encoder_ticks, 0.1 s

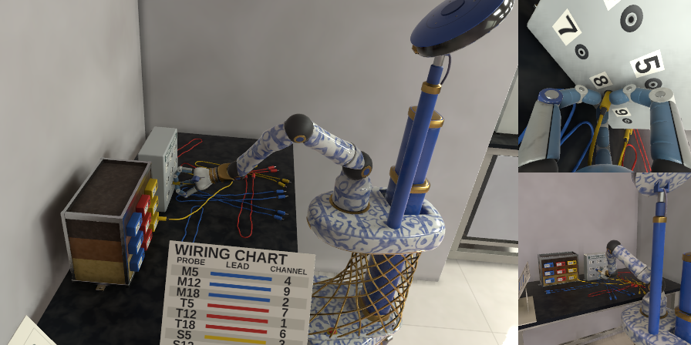R joints -21 51 -36 107 -4 -41 91, 737 -99 45, 92 -18 -34, 0 -88 47, 15, tips 0 -14 130, 14 8 129, -16 5 131. Torso joints 468. Base. Camera 709 1411 990, -17 -85 -50, -99 15 7
1806,2626,1635,3267,2004,1582,3082,15,0,-14,130,14,8,129,-16,5,131,468,0,0,2048

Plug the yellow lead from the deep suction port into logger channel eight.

1806,2626,1635,3267,2003,1583,3082,19,0,-17,131,16,8,128,-18,7,131,468,0,0,2048
